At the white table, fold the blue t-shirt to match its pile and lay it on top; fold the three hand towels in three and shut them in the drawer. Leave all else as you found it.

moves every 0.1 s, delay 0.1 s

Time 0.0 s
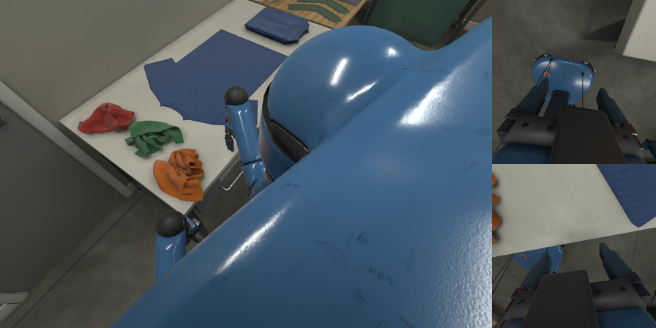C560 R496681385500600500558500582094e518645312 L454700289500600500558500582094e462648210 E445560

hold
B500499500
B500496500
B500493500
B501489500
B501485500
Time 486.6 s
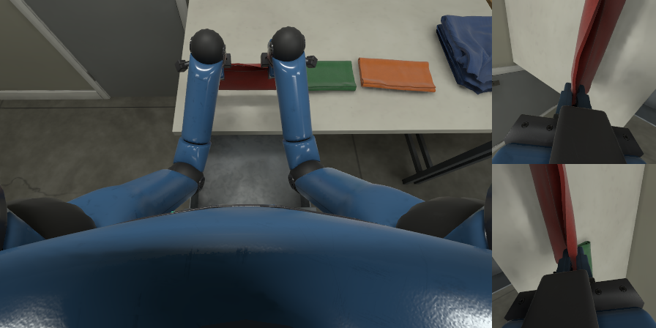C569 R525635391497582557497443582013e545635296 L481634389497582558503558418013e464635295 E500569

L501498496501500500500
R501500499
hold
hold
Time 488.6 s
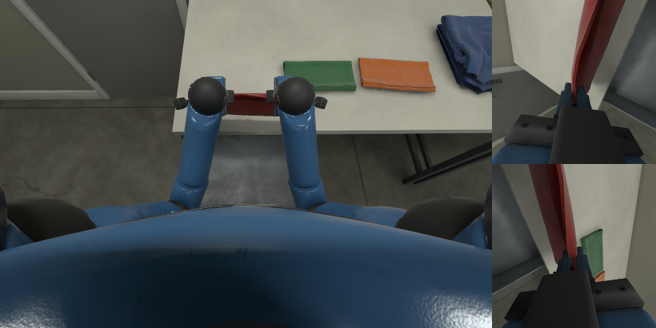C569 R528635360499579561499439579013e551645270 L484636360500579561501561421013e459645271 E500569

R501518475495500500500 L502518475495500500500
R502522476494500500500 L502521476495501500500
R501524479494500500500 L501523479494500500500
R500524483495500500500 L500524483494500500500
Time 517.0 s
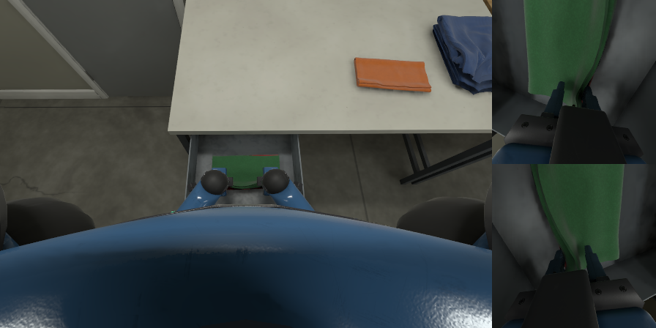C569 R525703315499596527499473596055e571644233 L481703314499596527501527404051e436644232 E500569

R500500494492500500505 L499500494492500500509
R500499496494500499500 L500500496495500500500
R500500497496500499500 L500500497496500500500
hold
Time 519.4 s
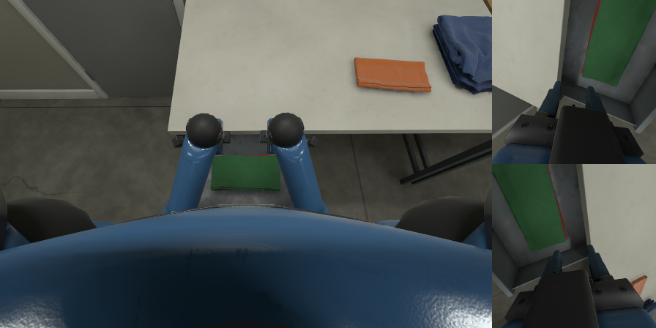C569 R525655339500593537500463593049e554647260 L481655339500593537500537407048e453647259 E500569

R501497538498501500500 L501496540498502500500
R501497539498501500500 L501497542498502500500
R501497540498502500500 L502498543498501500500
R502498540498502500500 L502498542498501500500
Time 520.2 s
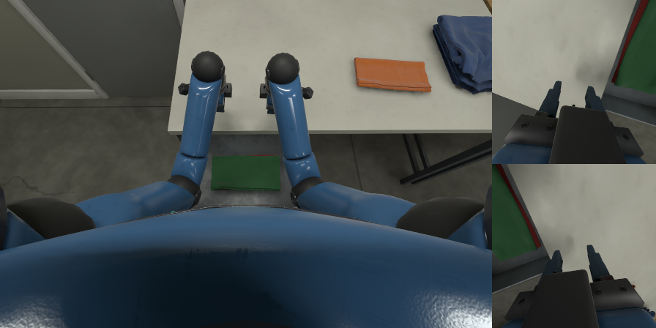C569 R526653374501596529505471596049e546637291 L482654376501596529496529404048e462637292 E500569

R500503537497501500500 L501503540497501500500
R500504537497501500500 L500504539497501500500
R500505537496501501500 L500505539496501500500
R499506536496501501500 L500506538496501500500
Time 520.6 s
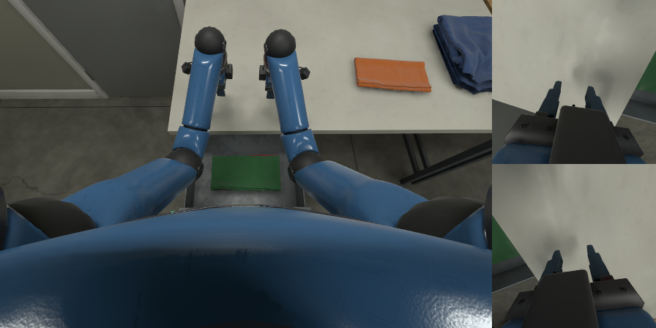C569 R526655391501597523506477597049e544629306 L482656393501597523494523403048e463627307 E500569

R499507533497502500500 L500507535497501500500
R499506528497501500500 L500506530497501500500
R499504521498501500500 L500504522498501500500
R499503514499501501500 L500503515499501500500
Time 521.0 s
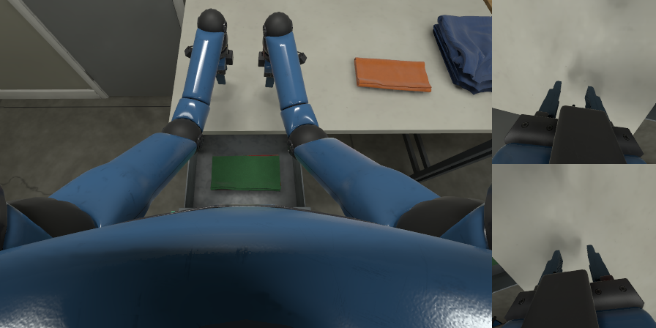C569 R525658403502598518508482598049e542618317 L482658407501598518492518402048e464615319 E500569

R500501507 L500502507
hold
hold
R499500499
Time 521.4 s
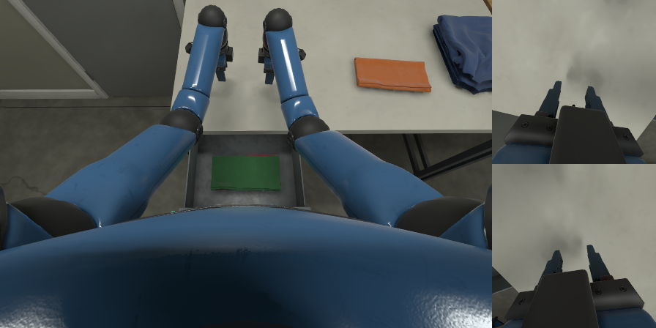C569 R526659405501598517509483598049e542617319 L481659409502598517492517402048e464613321 E500569

B500499500
B500496500
B500490500
B500483500
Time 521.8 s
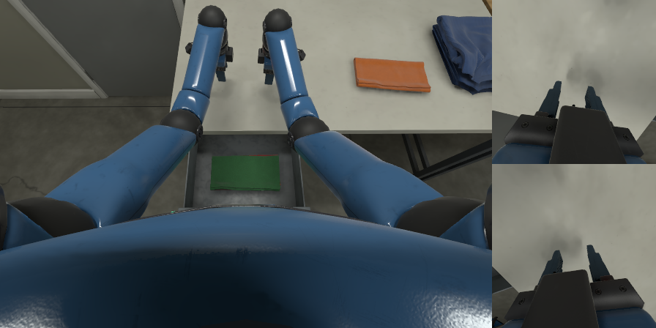C569 R526659405501598517509483598049e543617318 L482659409502598517492517402048e465613321 E500569

R503500499500500500500 B500476500
B500470499
B500464499
B500458500
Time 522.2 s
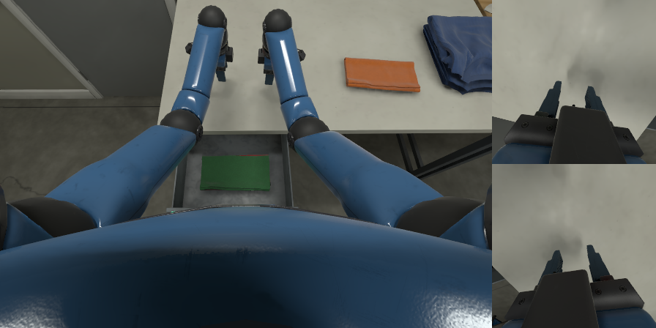C569 R526659405501598517509483598049e543617318 L482659409502598517492517402048e465614321 E500569

B500452500
R501499500 B500448500
B499443499
B499440499
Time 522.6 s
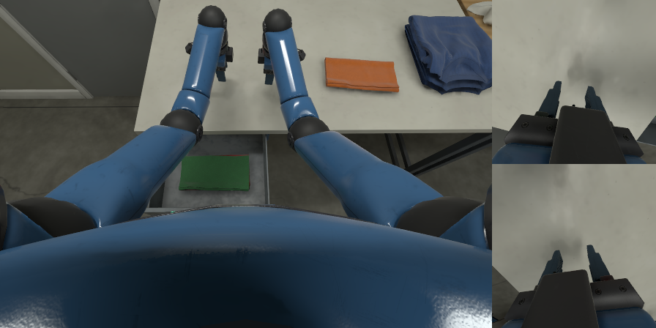C569 R526659405501598517509483598049e543617318 L482659409502598517492517402048e465614321 E500569

B500437500
B500435500
B500433499
B500432499
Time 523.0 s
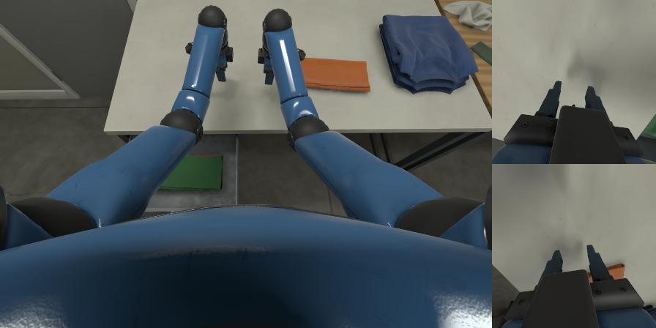C569 R526659405501598517509483598049e543617318 L482659409502598517492517402048e465614321 E500569

B500432500
B499433500
B499435499
B500437499
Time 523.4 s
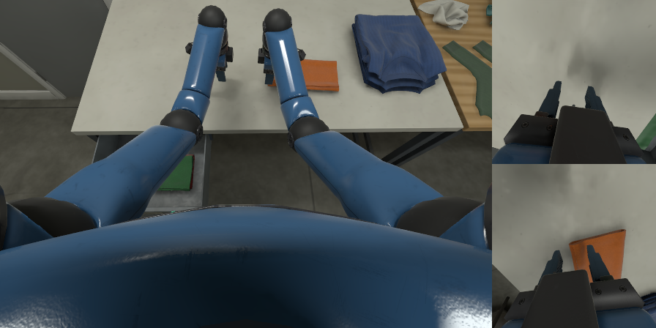C569 R525659405501598517509483598049e542617318 L481659409501598517492517402048e464614321 E500569

B500439500
B500443500
B500447499
B500452499
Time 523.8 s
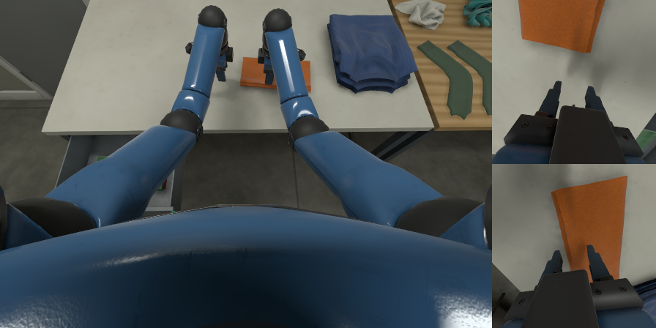C569 R525659405501598517509483598049e542617318 L481659409501598517492517402048e464614321 E500569

B500457500
B500463500
B500469500
B500475500
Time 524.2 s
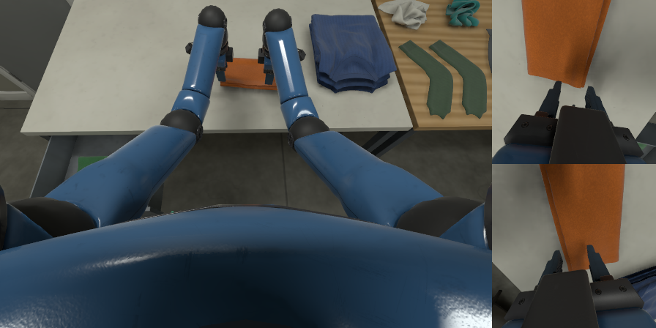C569 R525659405501598517509483598049e542617319 L481659409501598517492517402048e464614321 E500569

B500482500
B500489500
B500495500
hold
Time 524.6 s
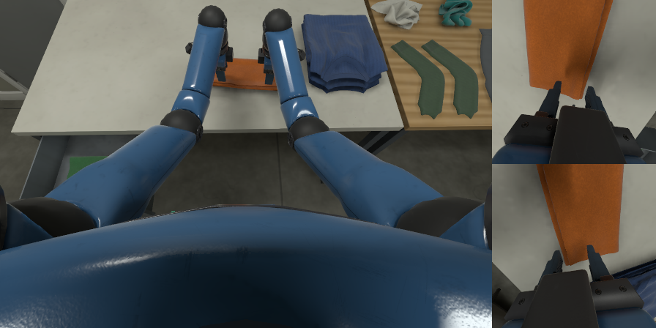C569 R525659405501598517509483598049e542617319 L481659409501598517492517402048e464614321 E500569

hold
hold
hold
hold
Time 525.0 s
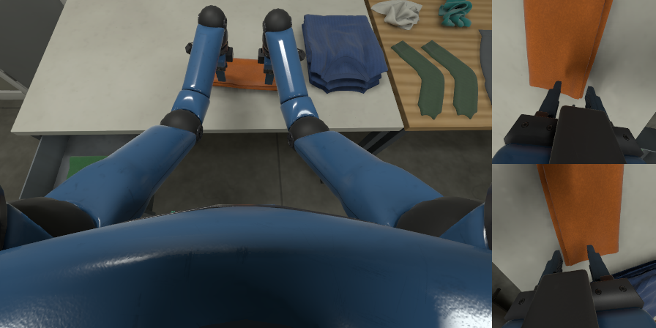C569 R525659405501598517509483598049e542617318 L482659409502598517492517402048e465614321 E500569

R501504499 L501504499
R501509498 L501509499500501500500
R501515497500501500500 L501514499
R501518497 L502517499500501500500
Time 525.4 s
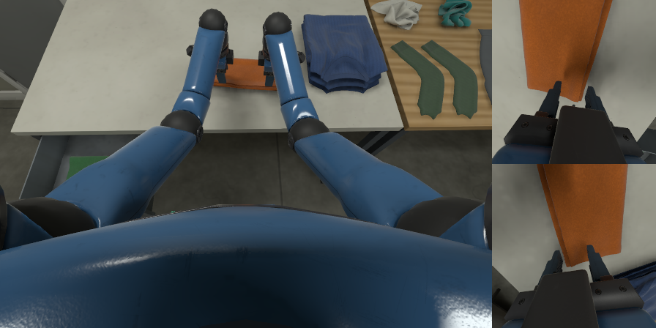C569 R526662404501598517509483598049e543618317 L482663408502598517491517402048e465614321 E500569

R501519498 L502517499
R501516500 L501515500
R500511500 L500512500
R500507500 L499508500
